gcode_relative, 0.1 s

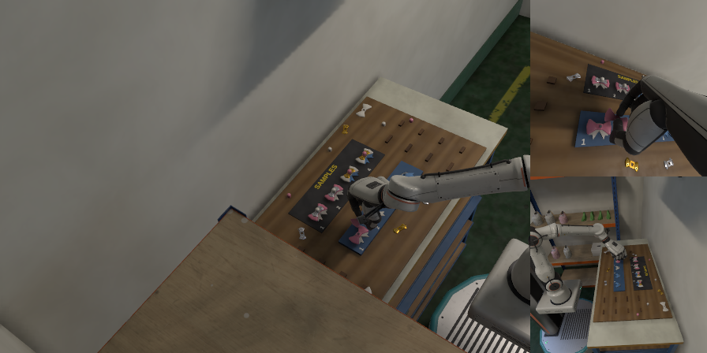R 547 203 907, 0 6 -100, 91 -42 -3, 0, tips 24 52 155, 26 81 157, 9 64 89, -14 61 80, -31 59 73. Base. Camera 72 996 2332, 45 -42 -79, -78 -62 -12

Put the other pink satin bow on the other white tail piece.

G91 G1 X-0.8 Y-8.7 Z0.0 A-0.7 B0.2 C3.5 S0.0
